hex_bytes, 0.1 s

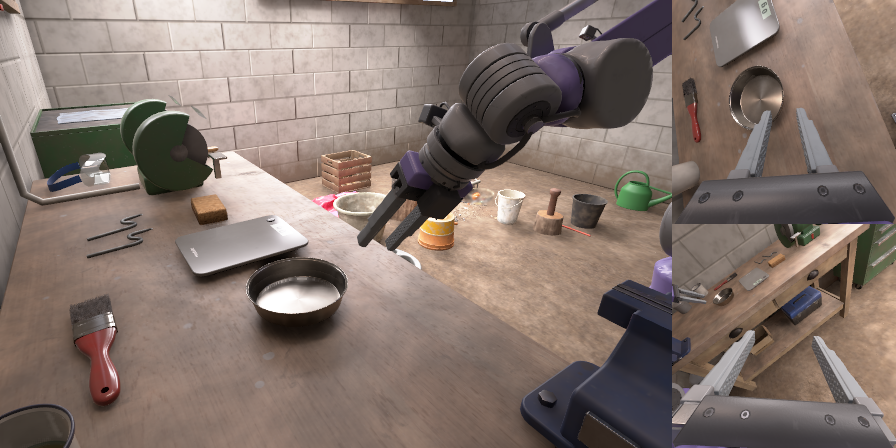R 503 125 978, -85 50 -17, 6 42 91, 80. L 56 241 477, -44 82 37, 89 32 33, 34. Camera 363, -1 42 91, 100 1 0

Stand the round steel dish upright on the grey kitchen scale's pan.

8008008008008008000007F67DA8BB7B87BA8AA932
